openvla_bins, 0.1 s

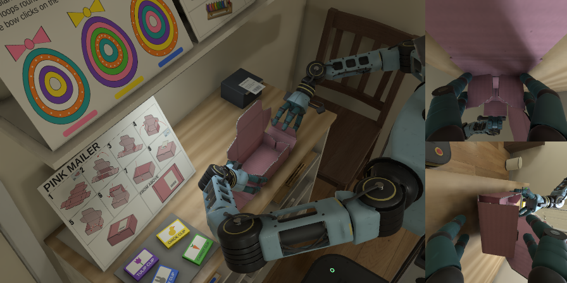R 234 -41 1397, -51 86 -6, -33 -26 -91, 98, tips 19 -58 132, 19 57 131, -19 57 132, -19 -57 131. L 105 109 1316, 46 2 89, -79 -44 42, 79, tips 19 47 133, 19 -48 134, -19 -57 133, -19 56 133. Base. Camera 1066, -1 -68 -73

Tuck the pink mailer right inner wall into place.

126 127 123 124 127 129 236 128 127 128 128 129 128 128 129 128 128 127 128 128 128 128 128 128 128 146 128 128 128 128 128 128 128 128 128 128 128 128 128 128 128
